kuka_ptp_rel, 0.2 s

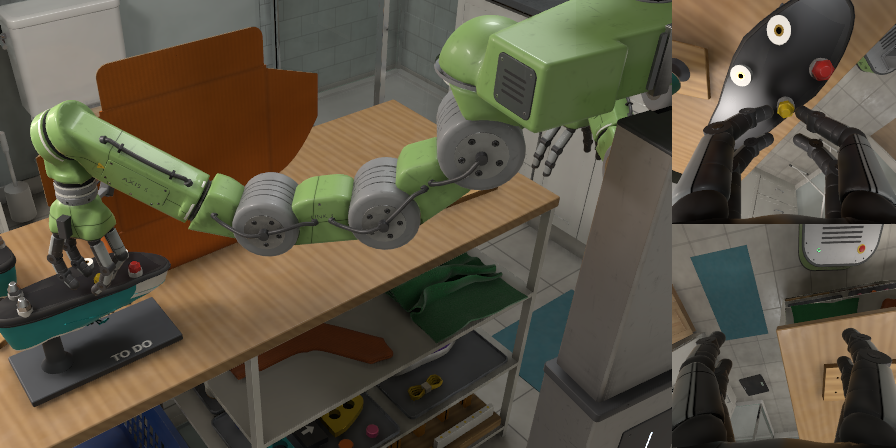R joints 24 -30 84 61 114 155 0, 416 -342 113, 0 0 -100, 0 100 0, 126, tips 18 -74 147, 18 74 147, -18 74 147, -18 -74 147. L joints 56 45 22 52 100 165 90, 384 688 194, -5 5 -100, -71 -70 0, 24, tips 19 20 146, 18 -20 147, -18 -20 147, -18 19 147. Torso joints 745. Base. Camera -613 790 982, 71 -38 -59, -47 -88 1

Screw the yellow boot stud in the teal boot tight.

L: PTP_REL {A1 0.06, A2 -2.01, A3 5.63, A4 -5.42, A5 0.41, A6 -0.10, A7 24.87}
L: GRIP(23.4)
